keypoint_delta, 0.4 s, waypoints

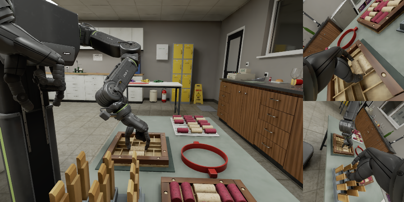R -182 59 253, 0 100 0, 64 0 77, 15, tips 12 20 104, 13 60 105, 5 36 62, -9 34 55, -18 32 50. L -42 264 482, 0 100 0, -100 0 2, 30, tips 13 -10 104, 12 -67 105, 6 -38 53, -9 -36 47, -18 -35 42. Base. Camera 301, 0 21 98, 100 -2 0

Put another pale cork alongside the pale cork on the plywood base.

R500500500503500504497500497t500500500i500500500m500500500r500500500l501500499 L500503500495501500504501500t500503500i500498500m500500501r500500500l500500500 B500500500
